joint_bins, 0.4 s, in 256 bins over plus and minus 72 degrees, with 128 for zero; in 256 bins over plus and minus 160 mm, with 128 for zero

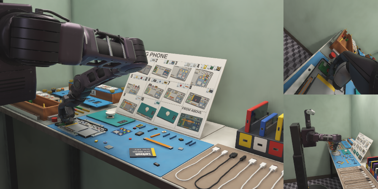R joints 82 -1 -116 88 81 -26 2, 378 198 0, 0 2 -100, -2 100 2, 0, tips 15 34 86, 17 43 87, 5 36 59, -8 33 52, -17 33 47. Torso joints 639. Base. Camera -247 -711 387, 74 63 -24, 65 -76 3

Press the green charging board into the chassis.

133 130 131 134 128 125 131 19 126 111 137 124 145 136 128 128 131 128 128 131 127 128 129 128 128 128 128
